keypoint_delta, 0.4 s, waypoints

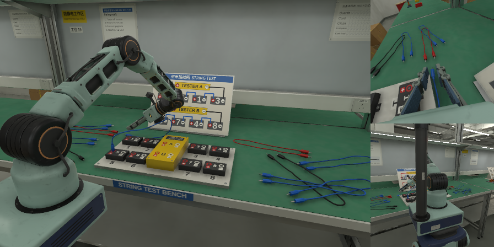R -259 450 1085, -77 57 26, 32 -1 95, 25. Base. Camera 1357, 0 37 93, 100 1 0

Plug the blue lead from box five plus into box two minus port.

R482524499501501507504501506 B500500500
